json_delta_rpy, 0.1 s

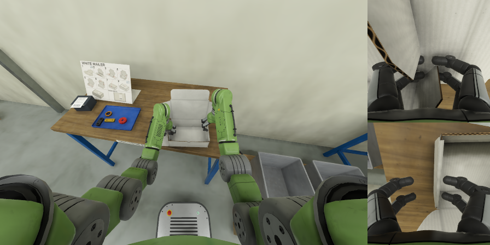R 549 -179 95, 1 0 -100, 3 100 0, 52, tips 18 -34 134, 18 34 134, -18 34 134, -18 -35 133. L 587 114 -3, 11 -1 -99, 3 100 -1, 12, tips 18 12 125, 18 -16 125, -18 -15 129, -18 14 129. Base. Head 0 52. Camera 103 -3 726, 62 0 -79, 0 -100 0

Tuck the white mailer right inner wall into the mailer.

{"right": {"position": {"x": -0.2, "y": -2.0, "z": -6.7}, "grip": 0.41}, "left": {"grip": 0.14}}
